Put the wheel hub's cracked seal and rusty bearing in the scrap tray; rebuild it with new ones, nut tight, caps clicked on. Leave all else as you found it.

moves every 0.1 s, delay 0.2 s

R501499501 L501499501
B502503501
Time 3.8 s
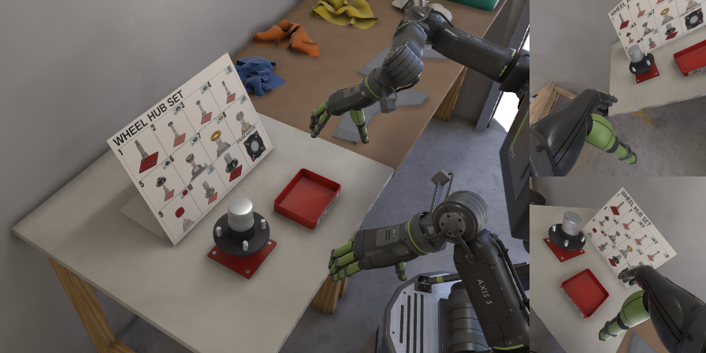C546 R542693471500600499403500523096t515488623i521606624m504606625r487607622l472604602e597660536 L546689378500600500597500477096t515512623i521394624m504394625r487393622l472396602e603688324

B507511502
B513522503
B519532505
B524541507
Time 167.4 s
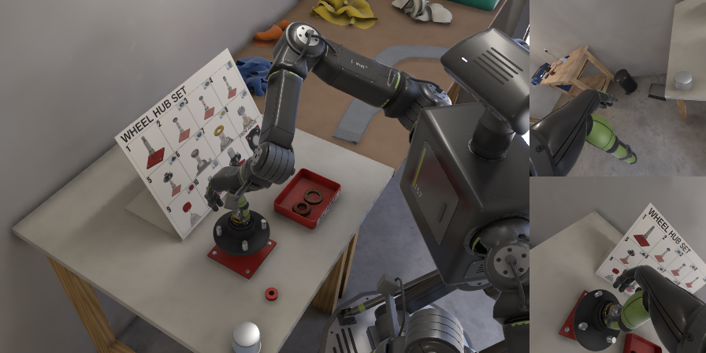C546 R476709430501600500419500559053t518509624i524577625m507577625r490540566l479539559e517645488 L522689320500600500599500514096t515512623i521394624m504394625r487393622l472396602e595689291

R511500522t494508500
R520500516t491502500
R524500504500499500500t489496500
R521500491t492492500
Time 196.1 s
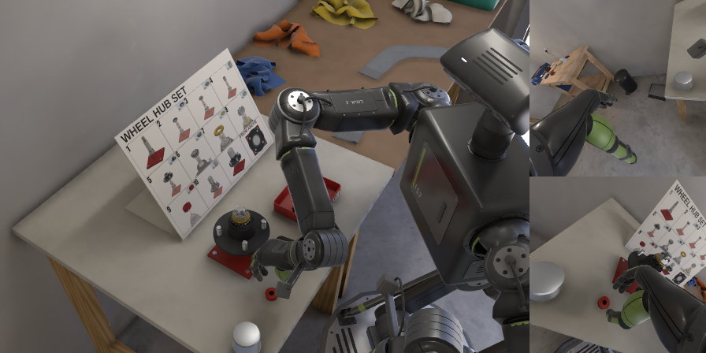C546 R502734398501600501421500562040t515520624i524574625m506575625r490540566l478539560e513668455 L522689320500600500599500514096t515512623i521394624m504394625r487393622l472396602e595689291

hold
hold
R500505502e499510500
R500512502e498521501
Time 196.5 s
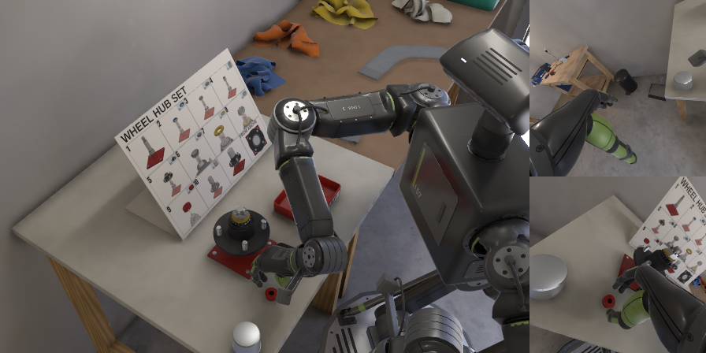C546 R502737398500600500421500562040t515520624i524574625m506575625r490540566l478539560e513669455 L522689320500600500599500514096t515512623i521394624m504394625r487393622l472396602e595689291

R500514502e499520500
R501511502e499515500
R501505501e500510501
hold
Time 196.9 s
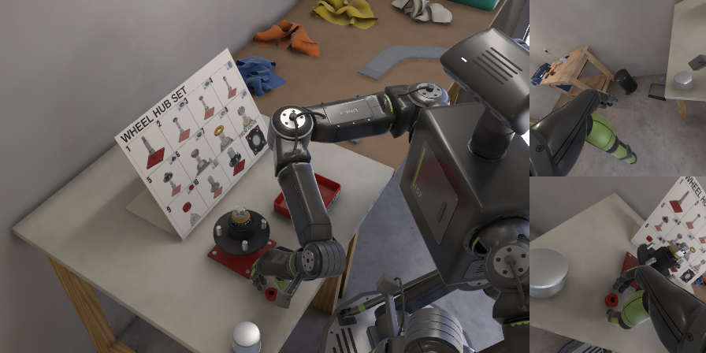C546 R502742398500600500421500562040t515520624i524574625m506575625r490540566l478539560e513677456 L522689320500600500599500514096t515512623i521394624m504394625r487393622l472396602e594689291

hold
Rt500505500i500495500m500494500
Ri500490500m500490500
Ri500496500m500495500
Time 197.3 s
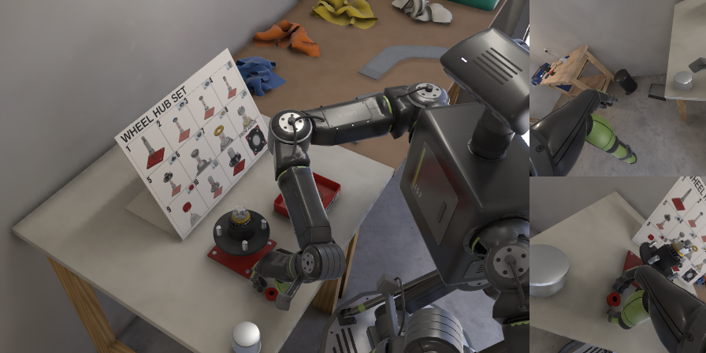C546 R502743398500600500421500561039t515520624i524573625m506574625r490540566l478539560e512678456 L522689320500600500599500514096t515512623i521394624m504394625r487393622l472396602e595689291

Rt500504500i500495500m500495500
Rt500504500i500497500
Rt500504500
Rt500505500
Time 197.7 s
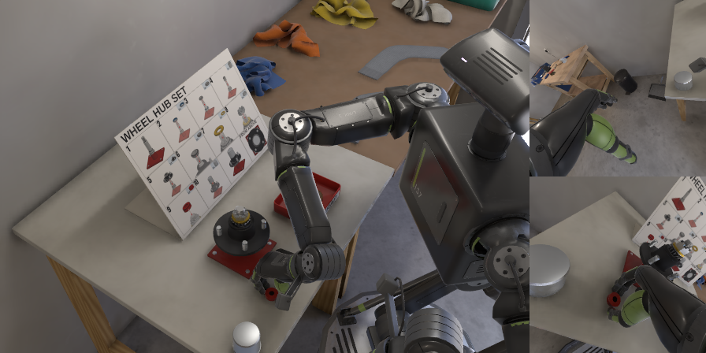C546 R502743398500600500421500561026t515525624i524566625m506566625r490540566l478539560e512678456 L522689320500600500599500514096t515512623i521394624m504394625r487393622l472396602e595689291

Rt500504499i500498499m500498499r500500499l500500499
Rr500500497l501500497
Rt500505499i499497500m500497500
Rm500497500r500500497l501500497
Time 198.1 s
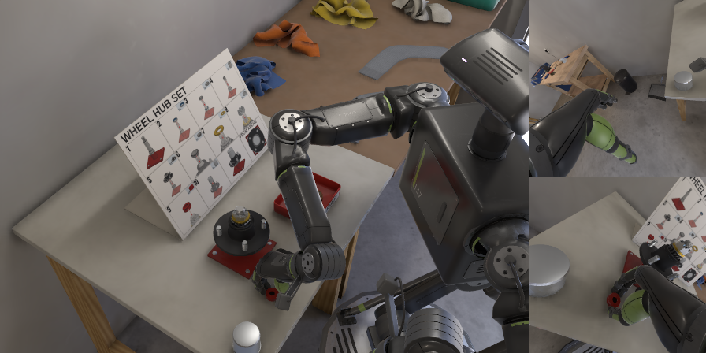C546 R502743398500600500421500561024t515526624i524565625m506565625r490540565l479539559e512678456 L522689320500600500599500514096t515512623i521394624m504394625r487393622l472396602e595689291

Rr500500497l500501498
Ri500497499r500501498
R501499501
R501494501
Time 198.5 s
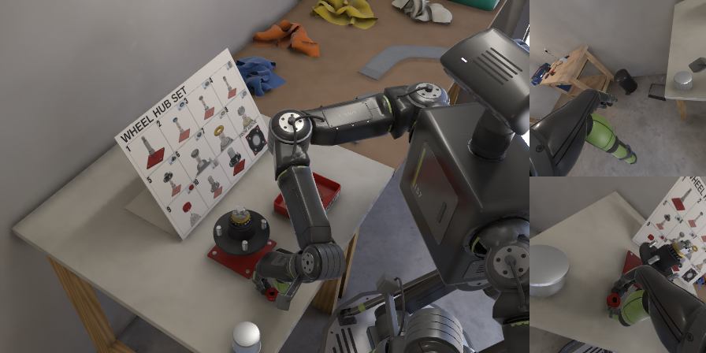C546 R502743398500600500421500562023t515526625i523564626m506564625r490540561l479540556e512678456 L522689320500600500599500514096t515512623i521394624m504394625r487393622l472396602e595689291

R501487501e500499501
R501473501e500491501
R500462503
R496456510500498500500e500462511
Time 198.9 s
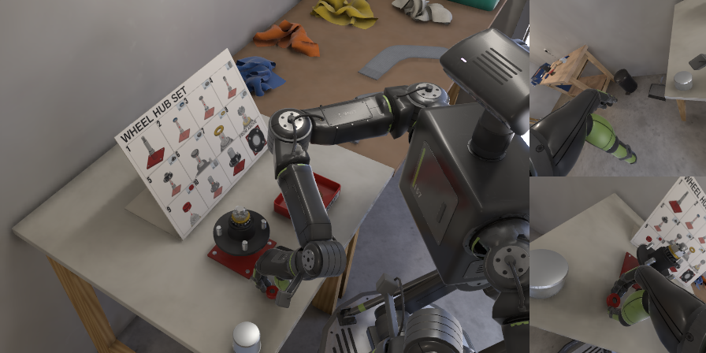C546 R502737398500600500421500562023t515526625i524564625m506564626r490541561l479540556e512676457 L522689320500600500599500514096t515512623i521394624m504394625r487393622l472396602e594689291

R491456519500496500500e502449520
R486459527500495500500e506443528
R484462533500494499500e508452535
R482462535500494499500
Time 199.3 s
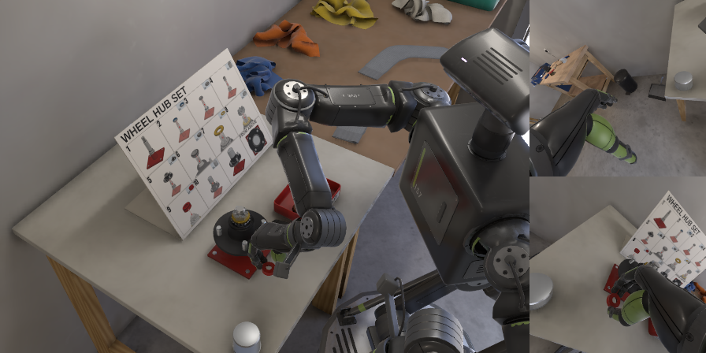C546 R497717407500600500418500557023t515526625i524564625m506564626r490541561l479540556e513656466 L522689320500600500599500514096t515512623i521394624m504394625r487393622l472396602e595689291

R482463535500494500500e509473540
R482465534500494500500e513472538
R483468534501493500500
R486480528501494500500
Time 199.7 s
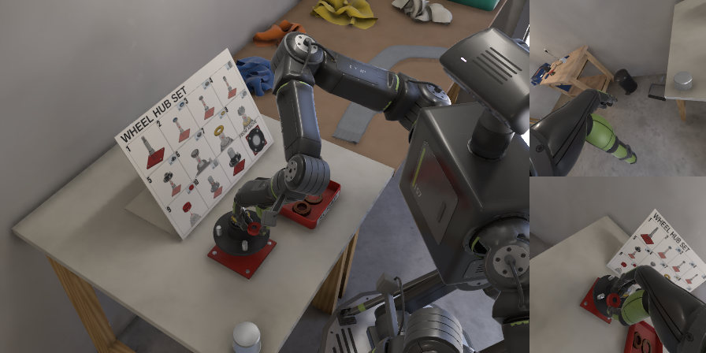C546 R490703420500600499413500550023t515526625i524564625m506564626r490541561l479540556e518642484 L522689320500600500599500514096t515512623i521394624m504394625r487393622l472396602e595689291

R489493521500496500500
R493508512
R498516505
R501512501
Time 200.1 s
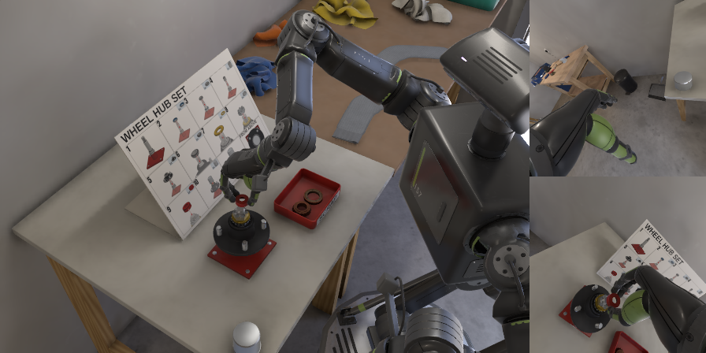C546 R485700429500600500410500544023t515526625i524564625m506564626r490541561l479540556e520642494 L522689320500600500599500514096t515512623i521394624m504394625r487393622l472396602e595689291

hold
hold
hold
R499502502t502505499r499500499l500500499
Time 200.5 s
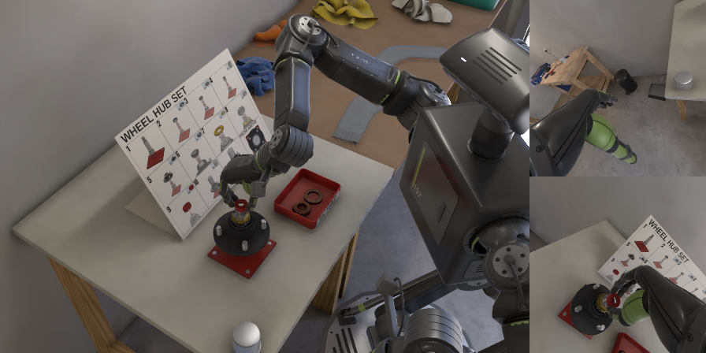C546 R485703429500600500410500544023t515526625i524564625m506564626r490541561l479540556e519643494 L522689320500600500599500514096t515512623i521394624m504394625r487393622l472396602e595689291

R498504502
R499506501
R500506501
R501504501
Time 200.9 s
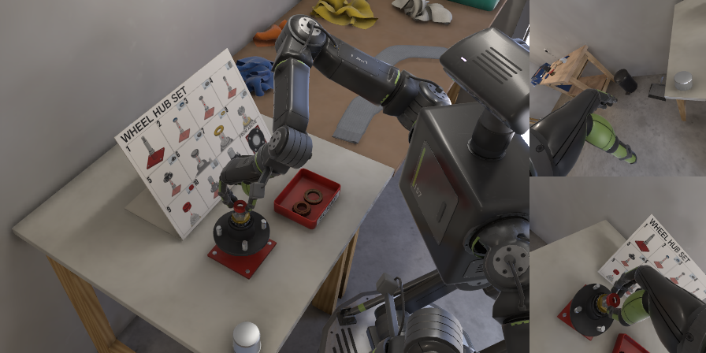C546 R484705429500600500410500544023t516526625i524564625m506563625r490541561l478540555e519644494 L522689320500600500599500514096t515512623i521394624m504394625r487393622l472396602e595689291

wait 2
Rt500503500i500499500m500499500
Rt499500500i500499500m500499500
Rt500498500i500502500m500502500
Rt500496500i500505500m500505500
Rt500491500i500512500m500513500r500500501l500500501
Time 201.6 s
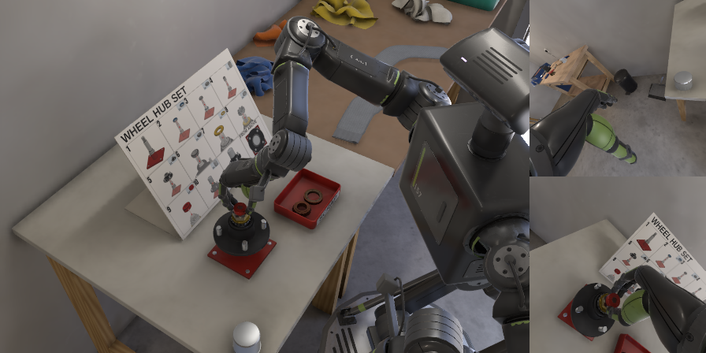C546 R484706429500600500410500544025t516524625i524564625m506563625r490541560l478540555e518645494 L522689320500600500599500514096t515512623i521394624m504394625r487393622l472396602e595689291

Ri500510500m500511500r500500502l500499502
Rt499497500i500506500m500507500r500499504l501499504
R501499501r500500504l501499503
Rr500500502
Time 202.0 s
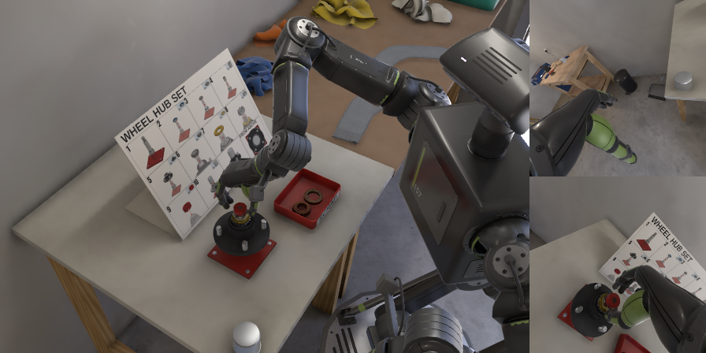C546 R484706429500600500410500544044t516517625i524575625m507576625r490540564l479539558e518645494 L522689320500600500599500514096t515512623i521394624m504394625r487393622l472396602e595689291

Rr500500502l500500501
R501495501
R501487501
R508485498
R521491493
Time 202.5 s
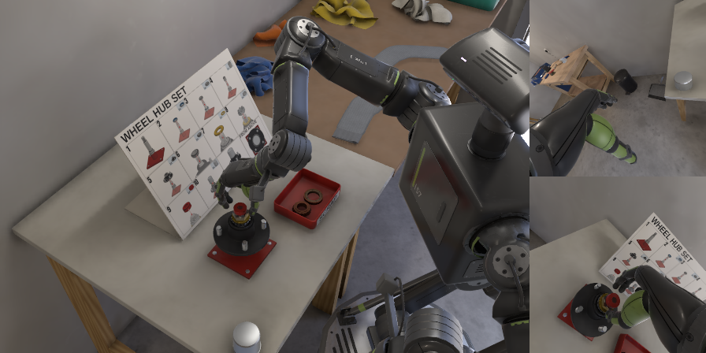C546 R484705429500600500410500544043t515518625i524575626m507576625r490540566l478539559e519644494 L522689320500600500599500514096t515512623i521394624m504394625r487393622l472396602e595689291

R523498492
R512503496
R503507500
R500509501500500500500
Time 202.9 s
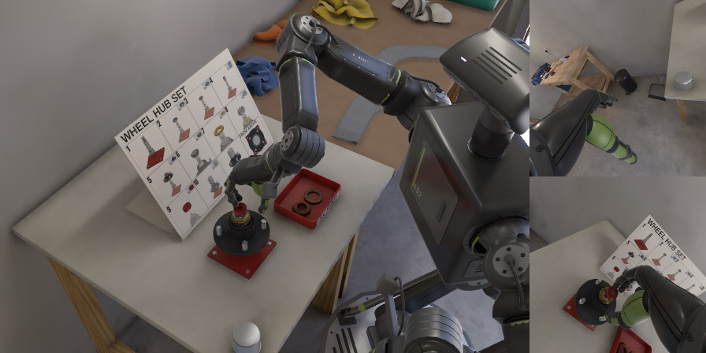C546 R491702426500600500410500544043t515518625i524575626m507576625r490540566l478539559e519642491 L522689320500600500599500514096t515512623i521394624m504394625r487393622l472396602e595689291

R501509501
R501512501i500501500
R501513501
hold
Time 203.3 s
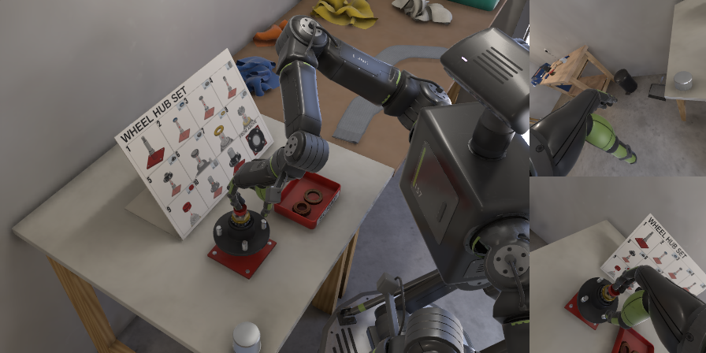C546 R491704426498600500410498544042t515518625i524574625m506574625r490540566l478539559e519643491 L523689320500600500599500514096t515512623i521394624m504394625r487393622l472396602e595689291

R501509501i500502501
R501503502
R501498502
R500493502m500501501
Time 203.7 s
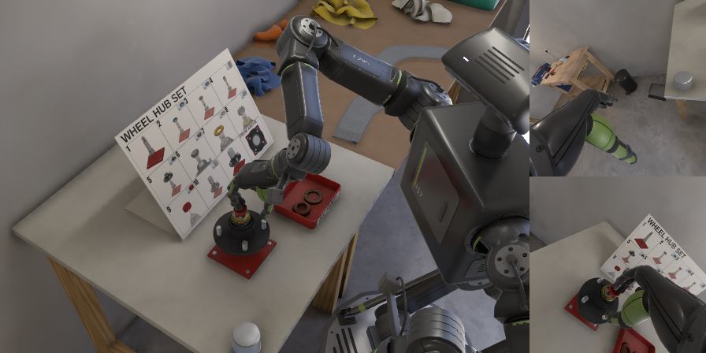C546 R491704426497600500410498544042t515518625i524575625m506575625r490540566l478539559e519642491 L523689320500600500599500514096t515512623i521394624m504394625r487393622l472396602e595689291

R500491502
hold
R502497501i500499500m500499500
hold
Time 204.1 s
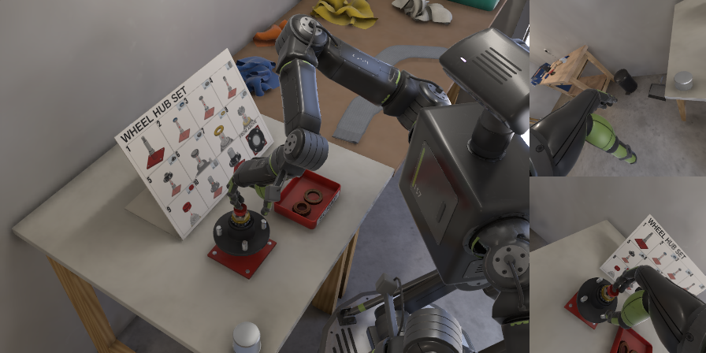C546 R491702426500600500410500544044t515518625i524576626m506576626r490540566l478539559e519642491 L522689320500600500599500514096t515512623i521394624m504394625r487393622l472396602e595689291

hold
R500495496500498500500
R500491490500497500500t500495500i500505500m500505500
R500498478500493500500t500489500i500512500m500512500e499497482
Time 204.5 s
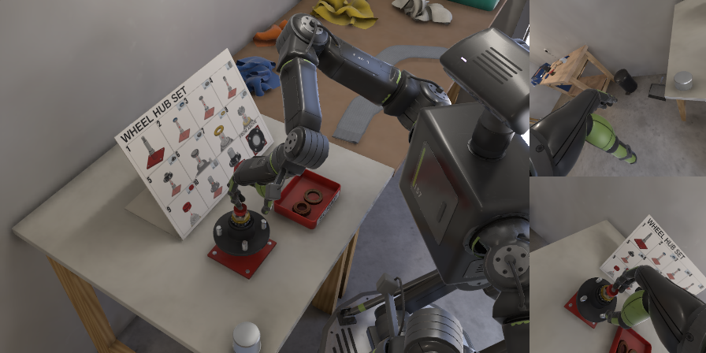C546 R491701426500600500410500544043t515518625i524575626m506575626r490540566l478539559e519641491 L522689320500600500599500514096t515512623i521394624m504394625r487393622l472396602e595689291

R500510466500490500500
R500518459500488500500m500507499
R499521457499487500500
R499522457499487500500
